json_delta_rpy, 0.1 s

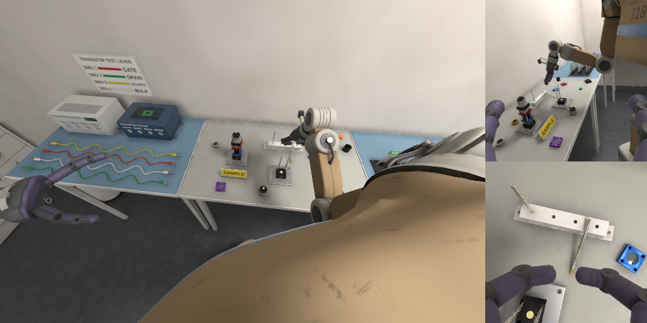R 375 -462 119, 36 -19 -91, -44 -90 1, 17, tips 0 -18 130, 0 16 130. L 376 159 332, -23 -97 -7, -96 23 -12, 126, tips 0 75 146, 0 -74 147. Base. Camera 78 -36 646, 50 -29 -81, -50 -87 0

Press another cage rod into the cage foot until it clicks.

{"right": {"position": {"x": 10.0, "y": -14.1, "z": -15.3}, "rotation": {"roll": 0.0, "pitch": -0.4, "yaw": -3.0}}, "left": {"position": {"x": 0.2, "y": -0.4, "z": 0.0}}}
